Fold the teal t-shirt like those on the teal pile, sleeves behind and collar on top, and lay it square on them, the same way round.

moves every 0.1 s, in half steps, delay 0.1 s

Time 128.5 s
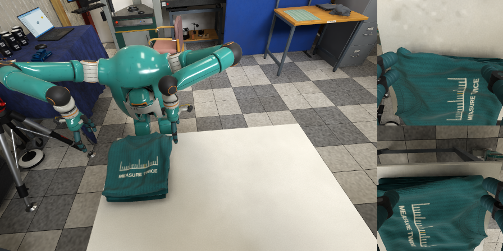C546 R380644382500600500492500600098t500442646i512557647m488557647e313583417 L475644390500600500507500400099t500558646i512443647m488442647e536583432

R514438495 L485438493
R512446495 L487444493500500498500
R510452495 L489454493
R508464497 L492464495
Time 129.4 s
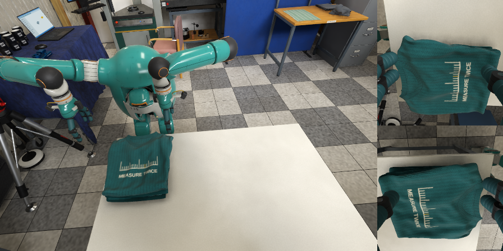C546 R383629381500600500492500600098t500442646i512557647m488557647e317578416 L472629388500600500507500400099t500558646i512443647m488442647e531578431

R498518506t500503500i500499500m500499500 L501518506t500499500i500501500m500501500e506502504
R495536510t500512500i500491500m500491500e490506505 L505536510t500491500i500509500m500509500e511506507
R493548511t500513500i500489500m500489500e488510505 L507548513500502500500t500489500i500511500m500511500e516514505
R493552513500498500500t500509500i500489500m500489500e486514503 L507554517500504500500t500490500i500511500m500511500e518518505
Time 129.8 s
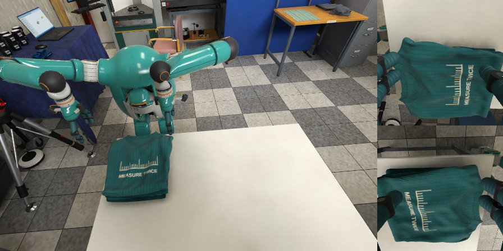C546 R382635383500600500492500600082t500451646i512550647m488550647e316579417 L472636390500600500506500400084t500551646i512450647m488449647e533580432

R491562517t500504500i500489500m500489500 L508562519500504500500i500511500m500511500e518520505
R488566519500498500500t500503500i500489500m500489500 L508566519500504502500t500496500i500511500m500511500
R488572519500498500500t500504500i500495500m500495500 L510570521500504502500t500495500i500505500m500505500
R490572519t500507500i500495500m500495500 L510572521500504500500t500493500i500505500m500505500
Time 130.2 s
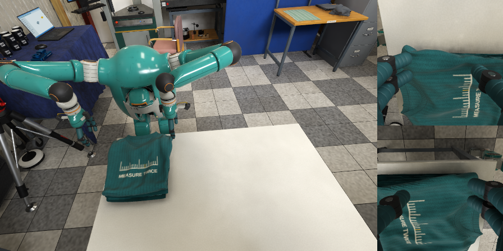C546 R380648386500600500491500600066t500456646i512539647m488539647e313583417 L474648393500600500504500400068t500545646i512461647m488460647e536583432

R490572521500498500500t500501500i500496500m500496500 L510574521500504500500t500492500
R488572521t500510498i500488498m500488498 L510572521500504500500t500495499i500509499m500509499
R490570519500498500500t500502500i500498500m500498500e490520497 L510570521500504500500i500501500m500502500
R491568517500498500500t500513498i500494499m500493499e494518496 L508568521500504500500t500499500i500499500e508520499
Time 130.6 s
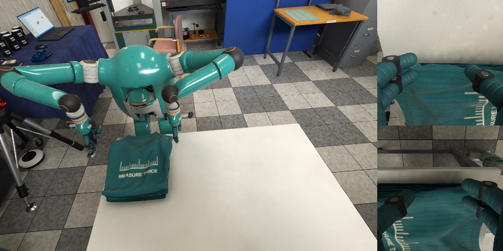C546 R378666391500600500489500599050t500464645i512531646m488531646e310590416 L477666398500600500500500400053t500537645i512467646m488467646e540591433

R491562517500496500500t500499501i500505501m500505501 L508562521500504500500
R491556515 L509556517500504500500
R493548513t500495501 L507550515
R497544512i500502500m500502500 L503544512500504502500
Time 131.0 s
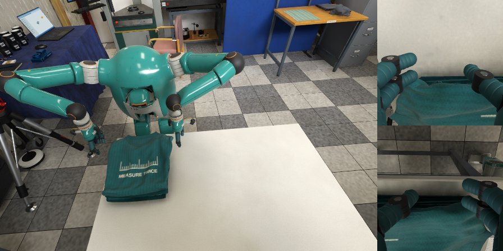C546 R376677394500600500488500599053t500464646i512534647m488534647e309594415 L478677402500600500498500400055t500537646i512465647m488465647e541594432

R503540508500498500500 L497540508500506500500
R511536507500496500500 L490538505500508500500
R518528505 L482530502
R520520504 L478520500
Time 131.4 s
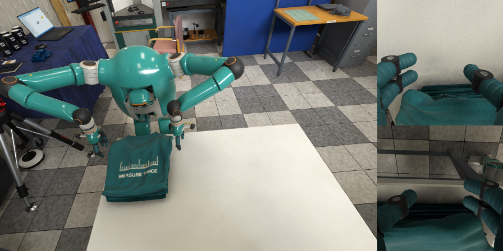C546 R378686396500600500486500599055t500463646i512535647m488535647e311599411 L476687403500600500494500400055t500537646i512465647m488465647e540600429

R520508502 L476510498
R520502500 L474502498e478498478
R520496500 L474496498
R518494502 L476492498
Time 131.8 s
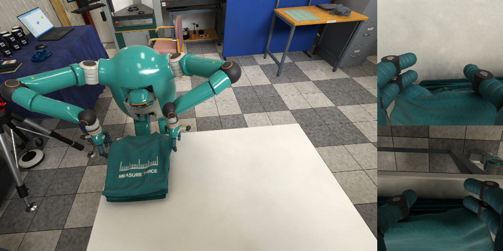C546 R382687396500600500486500599055t500463646i512535647m488535647e314600409 L472688403500600500494500400055t500537646i512465647m488465647e537601425

R516492501 L480492498
R516492501 L484490499
R514492501 L486488499
R514492501 L486488499
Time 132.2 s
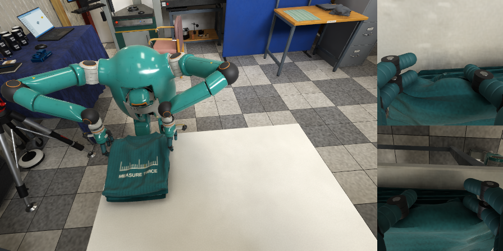C546 R386685396500600500486500599055t500463646i512535647m488535647e318599407 L467686403500600500494500400055t500537646i512465647m488465647e533600422

R514494501e515490493 L486492499
R512496501 L486494499
R510496501 L486496499
R512498501 L486498499
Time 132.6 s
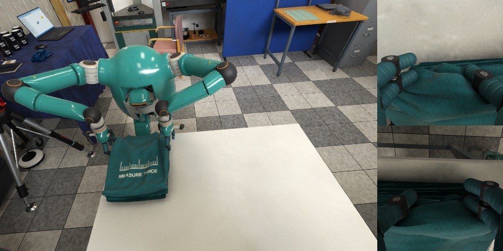C546 R388684396500600500486500599055t500463646i512535647m488535647e320598405 L464684402500600500494500400055t500537646i512465647m488465647e531599420

R512498501 L486498497
R510500501 L488500499
R506500501 L492500499
hold
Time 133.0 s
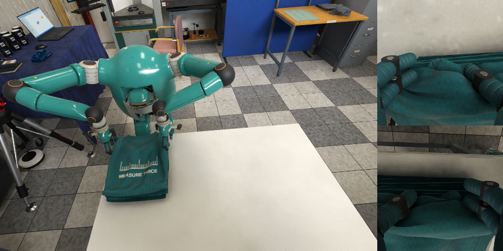C546 R391684397500600500486500599055t500463646i512535647m488535647e322598404 L462684402500600500494500400055t500537646i512465647m488465647e529599418

L500500500
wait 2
R496500500 L504502500
R492500499 L508500501
R486500499 L514498501
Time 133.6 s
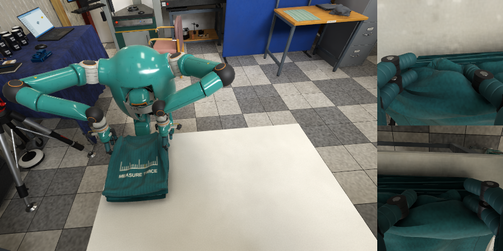C546 R390684397500600500486500599055t500463646i512535647m488535647e322598404 L462684402500600500494500400055t500537646i512465647m488465647e529599418

R482498498 L518498502
R480496498 L522498502
R478496498 L524496502
R476494498 L528494502500498500500
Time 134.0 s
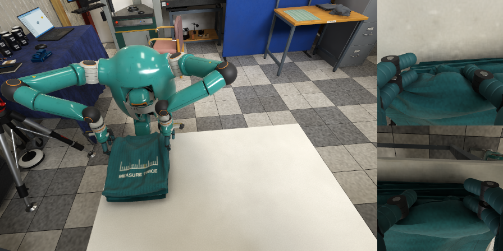C546 R386683396500600500486500599055t500463646i512535647m488535647e317598407 L466683402500600500494500400055t500537646i512465647m488465647e533599422

R474492498 L530490503500496500500
R472486498 L532486503500496500500
R474482498500502500500 L530482503500496500500
R484488499 L518488502
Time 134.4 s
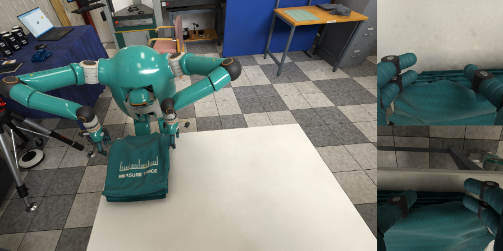C546 R381681396500600500486500599055t500463646i512535647m488535647e312596412 L473681403500600500496500400055t500537646i512465647m488465647e539597428

R494496499500502500500
hold
hold
R492482499t500496500i500504500m500504500 L510482499500498500500t500504500i500496500m500496500e501486510
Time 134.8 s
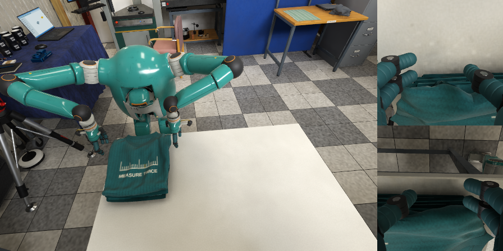C546 R379680396500600500487500599055t500463646i512535647m488535647e311596413 L474680403500600500497500400055t500537646i512465647m488465647e539597429

R484464499t500488500i500512500m500512500 L518464500500496500500t500512500i500487500m500487500e514478525
R486450499500502500500t500480500i500520500m500520500 L516448501500494500500t500520500i500480500m500480500e512474527
R492446499500504500500t500476500i500525500m500525500 L510446501t500524500i500475500m500475500
R496454496t500473499i500526499m500526499 L504454496500498498500t500527499i500476500m500474499
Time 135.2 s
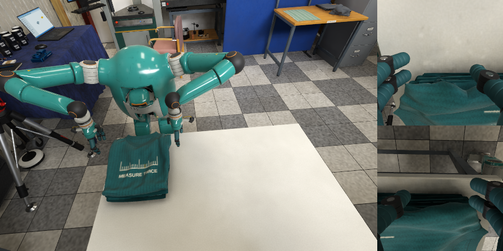C546 R377673396500600500488500599077t500452646i512547647m488547647e308593416 L477673403500600500500500400078t500548646i512453647m488453647e541593433

R503468492t500484500i500516500m500516500e503480506 L499468492t500516500i500486500m500484500
R505472488t500492500i500510499m500510499 L495472488500498500500i500490499m500490499
R505468486t500495500 L495468486t500504499
R507466487500502500500t500497500 L495466486502498500500t500503500
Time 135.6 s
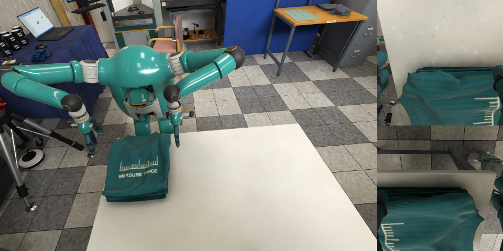C546 R377664394500600500489500599126t500427646i512573647m488573647e308589418 L477664401500600500501500400126t500573646i512428647m488427647e541589435

R507460485 L495460484i500499500
R507458483 L493458483500498500500
R507456483 L494456481
R507454483 L494454481500498500500
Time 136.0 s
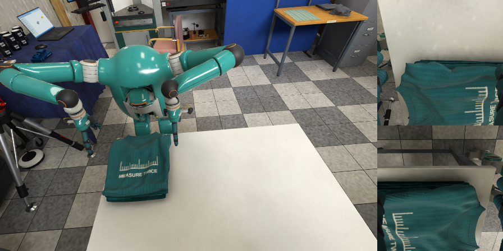C546 R379655391500600500490500599126t500424646i512573647m488573647e310586418 L476655398500600500502500400126t500576646i512426646m488427647e539586434

R507452483500502500500 L494454481500496500500
R507452483 L494452481
R507454483 L494454481500498498500
R507454483 L494454481500498498500
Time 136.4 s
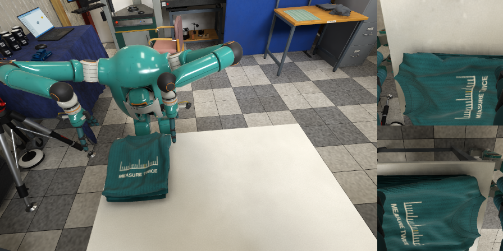C546 R380646387500600500491500600126t500424646i512573647m488573647e312583418 L474646394499600500504500400126t500576646i512426647m488427647e537584434

R507456483500502500500 L494456481500498500500
R507458483e518480498 L496458482500498500500
R507460485 L495460484500498500500e484478499
R507462487 L495462486500498500500e484478499
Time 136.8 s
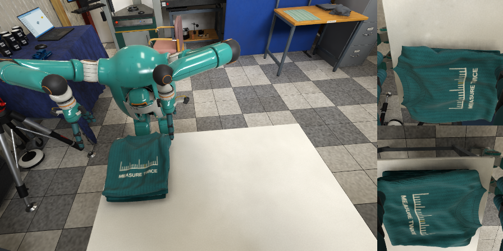C546 R382636384501600500492500600126t500424646i512573647m488573647e315580417 L473636390500600500506500400126t500576646i512426647m488427647e534581432

R505464486500502500500 L493464485498498500500e486484497
R505472488 L495472488e488490495
R505476490 L497476490500498500500e491496493
L499486494e492496495
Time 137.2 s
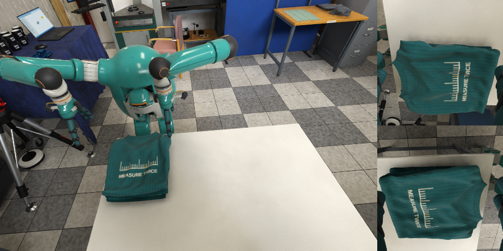C546 R383628381500600500492500600126t500424646i512573647m488573647e318577417 L472628387500600500507500400126t500576646i512426647m488427647e531577431

R500496498
R500500500
hold
L500500500
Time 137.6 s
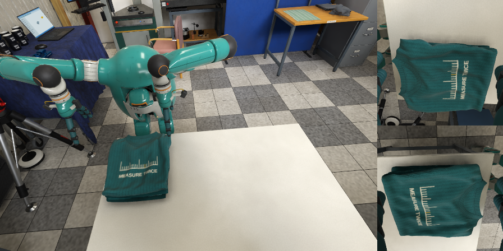C546 R383627380501600500492500600126t500424646i512573647m488573647e318577416 L472627387500600500507500400126t500576646i512426647m488427647e531577431

hold
hold
hold
hold
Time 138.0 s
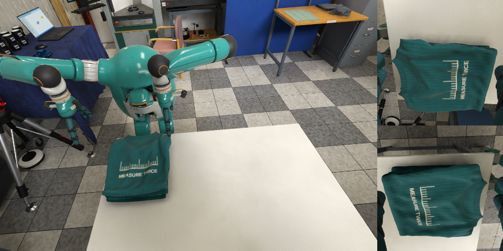C546 R383627380500600500492500600126t500424646i512573647m488573647e318577416 L472627387500600500507500400126t500576646i512426647m488427647e531577431

hold
hold
hold
hold
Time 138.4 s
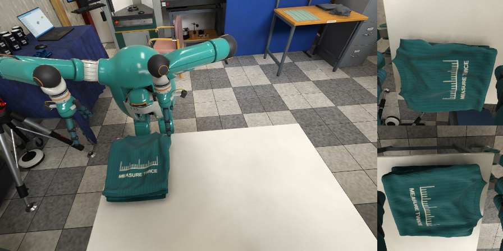C546 R383627380500600500492500600126t500424646i512573647m488573647e318577416 L472627387500600500507500400126t500576646i512426647m488427647e531577431

done
